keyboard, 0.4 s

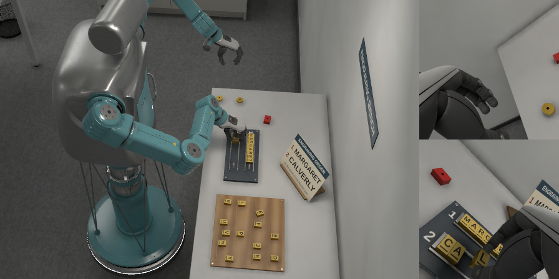R 104 1591 1321, 3 100 -1, 100 -3 -9, 11, tips 15 28 124, 15 63 125, 6 45 63. L 82 1468 1633, 0 100 -1, -99 0 -16, 35, tips 15 -22 124, 24 -72 125, 6 -72 125. Base. Camera 2446, 0 77 64, 100 0 0

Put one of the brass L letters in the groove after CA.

R> f2 w7 x11
